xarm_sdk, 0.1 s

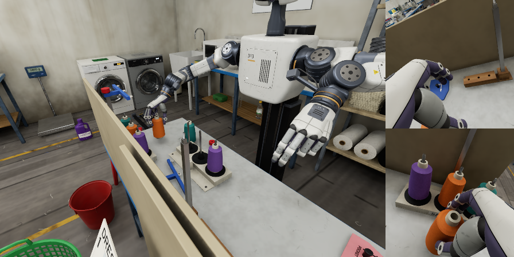R 544 -241 105, 17 31 -94, 98 -18 12, 46, tips 15 14 124, 24 76 125, 6 76 125, -10 40 60, -21 40 55. L 460 359 238, 27 -18 -95, -93 -31 -21, 73, tips 15 -3 125, 24 -91 126, 7 -91 126, -10 -40 66, -22 -39 60. Camera 857 556 535, -48 -73 -49, -82 57 -4
right.set_servo_cartesian([544.1, -240.8, 105.5, 172.8, -19.2, 81.8])
right.set_gripper_position(410)
right.move_thumb(15.1, 14.4, 124.3)
right.move_index(23.5, 75.7, 125.4)
right.move_middle(5.7, 75.9, 125.0)
right.move_ring(-9.6, 40.1, 60.1)
right.move_little(-21.1, 39.8, 54.6)
left.set_servo_cartesian([459.8, 358.6, 237.7, -167.7, -14.6, -74.5])
left.set_gripper_position(650)
left.move_thumb(14.7, -2.9, 124.7)
left.move_index(23.5, -91.2, 125.6)
left.move_middle(6.8, -91.3, 125.5)
left.move_ring(-10.1, -40.4, 66.1)
left.move_little(-21.7, -38.8, 59.6)

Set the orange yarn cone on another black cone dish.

right.set_servo_cartesian([538.2, -208.9, 149.5, 172.8, -19.2, 87.8])
right.set_gripper_position(280)
right.move_thumb(16.1, 32.5, 121.3)
right.move_index(22.9, 67.9, 124.1)
right.move_middle(5.5, 65.8, 122.2)
right.move_ring(-9.6, 41.1, 57.1)
right.move_little(-21.1, 40.8, 52.6)
left.set_servo_cartesian([459.7, 358.8, 237.6, -167.7, -14.7, -74.5])
left.set_gripper_position(649)
left.move_thumb(14.8, -3.1, 124.8)
left.move_index(24.0, -91.3, 125.5)
left.move_middle(6.8, -92.3, 125.5)
left.move_ring(-10.2, -40.4, 66.1)
left.move_little(-21.2, -39.3, 59.3)
